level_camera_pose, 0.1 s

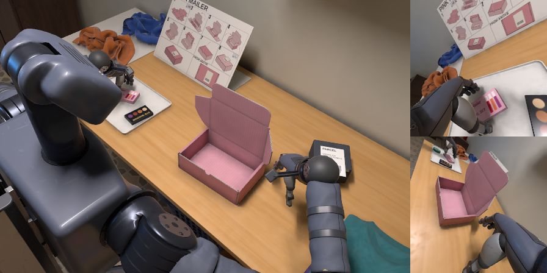R 246 807 588, 0 100 3, -12 -3 99, 96, tips 15 -12 123, 21 105 124, 4 106 125, -13 106 122, -28 104 102. L -279 927 1113, -1 100 0, -32 0 -95, 79, tips 15 1 125, 21 -93 126, 4 -94 125, -12 -95 122, -28 -97 106. Base. Camera 1752, 3 73 68, 100 -4 0
R561702397500600503488497599096t500500500i500500500m500500500r500500500l500500500 L430732528499600500468500405079t500500500i500500500m500500500r500500500l500500500 B500500500

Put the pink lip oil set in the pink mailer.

Rm500500501l500499500 L430736528500600500468500405072t500496500i500504500m500505500r500504500l500510503
